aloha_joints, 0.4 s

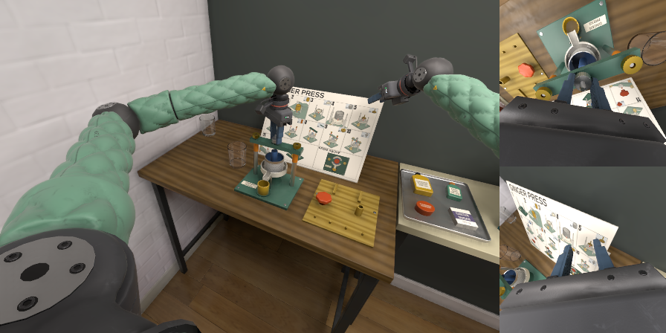R joints 84 4 -68 57 -104 51 -5, 1059 249 319, 47 65 -60, 81 -58 1, 39. L joints 78 66 -71 101 -94 99 -168, 764 481 200, 0 0 -100, 38 92 0, 29. Torso joints 722. Base. Head 41 35. Camera 133 64 610, 61 53 -58, 65 -76 0
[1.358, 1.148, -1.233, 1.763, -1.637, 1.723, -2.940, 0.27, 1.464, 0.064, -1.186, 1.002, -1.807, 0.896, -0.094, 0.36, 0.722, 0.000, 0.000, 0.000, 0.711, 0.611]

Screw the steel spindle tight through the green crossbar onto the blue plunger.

[1.355, 1.148, -1.229, 1.763, -1.636, 1.724, -2.845, 0.40, 1.464, 0.064, -1.186, 1.002, -1.807, 0.896, -0.094, 0.36, 0.722, 0.000, 0.000, 0.000, 0.711, 0.611]
